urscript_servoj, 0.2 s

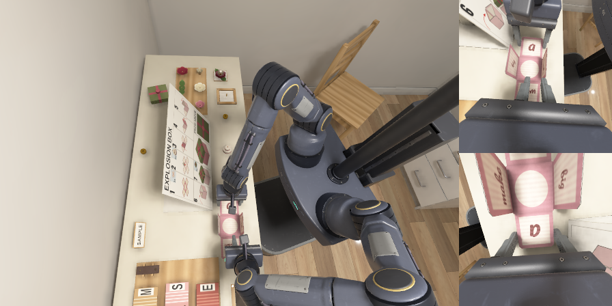R joints -25 49 -9 111 -14 22 138, 418 -40 14, 5 15 -99, 96 -28 0, 75. L joints 5 40 2 101 17 51 60, 441 106 92, -16 -57 -81, -96 28 0, 22. Torso joints 533. Base. Camera 567 146 923, -22 -39 -89, -94 32 9
servoj([-0.4301, 0.8624, -0.1508, 1.9350, -0.2477, 0.3796, 2.4089]) # right
rq_move(81) # right
servoj([0.0909, 0.6956, 0.0386, 1.7552, 0.2916, 0.8934, 1.0539]) # left
rq_move(204) # left
set_torso([0.533])
set_base([0.000, 0.000, 0.0000])

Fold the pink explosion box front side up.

servoj([-0.4306, 0.8640, -0.1514, 1.9337, -0.2478, 0.3794, 2.4094]) # right
rq_move(87) # right
servoj([0.0962, 0.6523, 0.0445, 1.8001, 0.3003, 0.8967, 1.0484]) # left
rq_move(191) # left
